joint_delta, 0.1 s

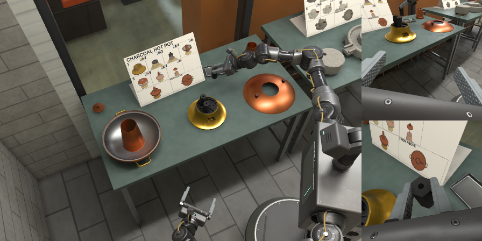R joints 49 82 -52 91 -32 -11 -89, 612 -624 162, 83 -3 -56, -3 -100 0, 28. L joints 69 47 -69 92 -39 46 -135, 542 132 206, -12 -97 -20, -97 16 -18, 110. Torso joints 620. Base. Camera 436 681 1623, 16 -53 -83, -97 -23 -4

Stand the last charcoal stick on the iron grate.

R502503509606474422556472 B500500500
